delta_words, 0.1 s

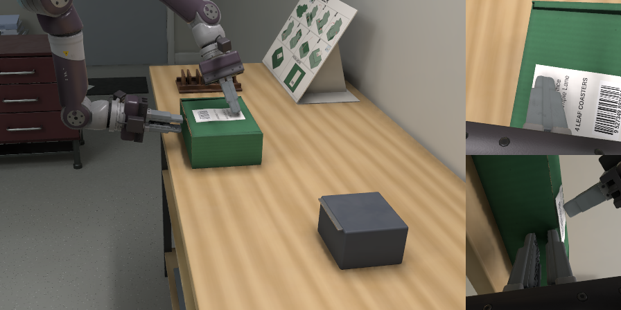R -116 510 1225, 97 17 18, 17 -98 4, 13. L 19 476 1247, 35 84 -41, -93 30 -19, 0. Base. Camera 571, 1 43 90, 100 -3 0

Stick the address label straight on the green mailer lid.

R right 11 down 1 away 2 tipaway 0 L left 8 down 5 near 3 tipaway 0 B500500500
